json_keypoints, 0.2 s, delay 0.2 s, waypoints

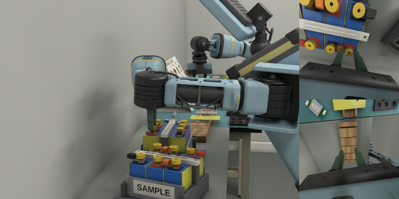R 455 -398 201, 0 1 -100, -95 -32 0, 32. L 505 73 143, 1 1 -100, -14 99 1, 32. Base. Camera -34 1432 511, 37 -91 -18, -93 -37 -2
{"right": {"points": [455.4, -399.2, 320.9, 479.7, -389.9, 200.8, 430.2, -406.8, 200.9]}, "left": {"points": [504.8, 72.4, 262.9, 501.7, 99.1, 143.1, 509.1, 47.6, 142.8]}, "base": [0.0, 0.0, 0.000]}

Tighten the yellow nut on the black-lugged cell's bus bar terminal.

{"right": {"points": [455.4, -398.3, 320.3, 479.7, -389.0, 200.2, 430.1, -405.9, 200.3]}, "left": {"points": [504.9, 72.2, 262.6, 482.6, 86.3, 142.6, 527.2, 59.4, 142.5]}, "base": [-0.1, -0.2, 0.000]}
